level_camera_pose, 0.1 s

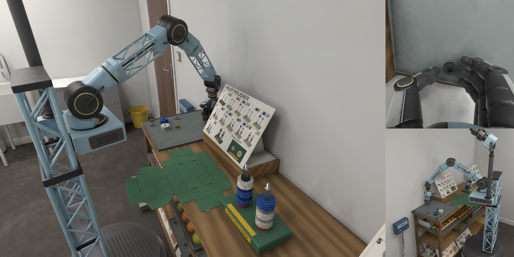R 100 701 1461, -1 100 -1, -56 0 83, 45, tips 0 -35 175, 30 33 178, 0 33 178, -30 33 178. Base. Camera 740, -2 45 89, 100 5 0
R525675615499600499444500583045t500500500i500500500m500500500r500500500 B500500500

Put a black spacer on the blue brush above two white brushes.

R525677615500600499444500583045
